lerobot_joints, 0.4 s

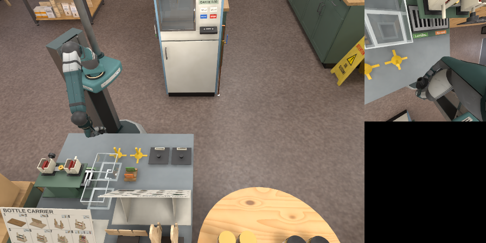R joints 51 41 86 75 72, 386 -349 979, 16 72 -68, -59 -48 -65, 19, tips 14 22 124, 15 68 126, 7 45 63. Torso joints 664. Base. Camera 1253 -866 2067, -33 55 -76, 88 47 -5
{"j1.pos": 51.4, "j2.pos": 40.8, "j3.pos": 85.7, "j4.pos": 75.1, "j5.pos": 72.4, "grip.pos": 20, "thumb_x.pos": 13.9, "thumb_y.pos": 22.4, "thumb_z.pos": 124.3, "index_x.pos": 14.5, "index_y.pos": 68.1, "index_z.pos": 125.5, "middle_x.pos": 6.8, "middle_y.pos": 44.8, "middle_z.pos": 63.0, "t1.pos": 663.9, "forward.pos": 0.0, "left.pos": 0.0, "turn_left.pos": 0.0}

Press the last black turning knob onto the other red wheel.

{"j1.pos": 51.4, "j2.pos": 40.8, "j3.pos": 85.6, "j4.pos": 75.1, "j5.pos": 72.4, "grip.pos": 4, "thumb_x.pos": 15.3, "thumb_y.pos": 42.9, "thumb_z.pos": 119.4, "index_x.pos": 17.5, "index_y.pos": 48.0, "index_z.pos": 119.3, "middle_x.pos": 6.8, "middle_y.pos": 45.0, "middle_z.pos": 63.0, "t1.pos": 663.9, "forward.pos": 1.9, "left.pos": -0.2, "turn_left.pos": -10.5}
